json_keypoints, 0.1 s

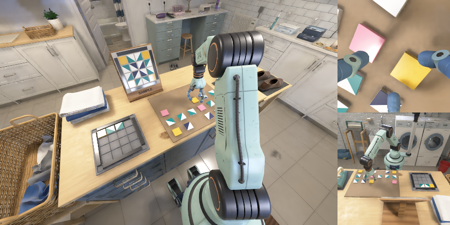R 424 -253 54, -26 1 -97, 97 -2 -26, 67, tips 0 -41 147, 36 20 146, -36 21 147. Base. Camera 41 175 601, 53 -29 -79, -48 -88 0
{"arm": {"points": [455.3, -253.7, 170.1, 382.3, -252.3, 65.6, 465.8, -253.8, 43.0], "thumb": [0.0, -41.4, 146.5], "index": [35.7, 20.5, 146.4], "middle": [-35.6, 20.7, 146.7]}, "base": [0.0, 0.0, 0.000]}

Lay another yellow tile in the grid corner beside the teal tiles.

{"arm": {"points": [455.5, -252.7, 167.3, 382.8, -251.5, 62.6, 465.9, -253.1, 40.2], "thumb": [0.0, -42.0, 146.5], "index": [35.7, 20.4, 146.6], "middle": [-35.4, 20.6, 146.9]}}
